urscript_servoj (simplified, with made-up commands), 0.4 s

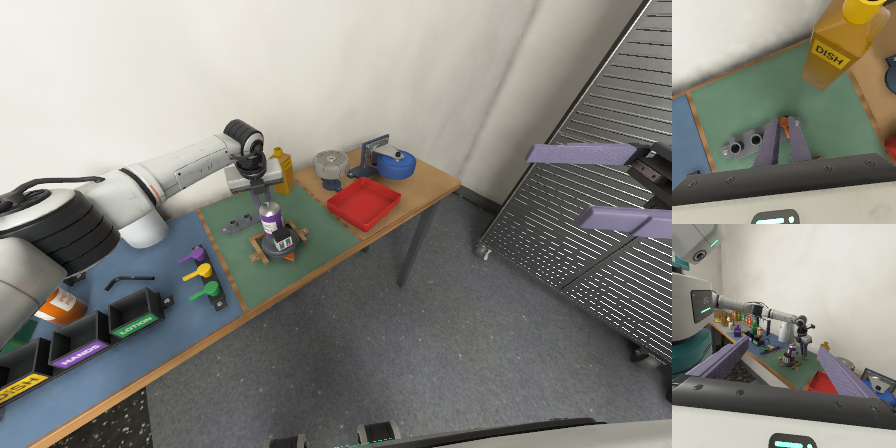R joints -2 49 44 107 -44 92 -47, 352 -320 317, 30 95 -7, 95 -30 0, 128. L joints 82 12 -85 48 -114 75 54, 693 149 34, 33 9 -94, 27 -96 0, 16. Torso joints 308. Camera 149 -10 479, 70 -8 -71, -12 -99 0
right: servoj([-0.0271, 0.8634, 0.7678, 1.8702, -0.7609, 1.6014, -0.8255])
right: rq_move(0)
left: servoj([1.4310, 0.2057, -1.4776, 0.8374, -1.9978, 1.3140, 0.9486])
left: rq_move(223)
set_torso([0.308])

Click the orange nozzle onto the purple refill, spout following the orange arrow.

right: servoj([-0.0259, 0.8648, 0.7666, 1.8698, -0.7607, 1.6004, -0.8247])
left: servoj([1.4276, 0.2096, -1.4795, 0.8422, -1.9995, 1.3101, 0.9510])
left: rq_move(193)
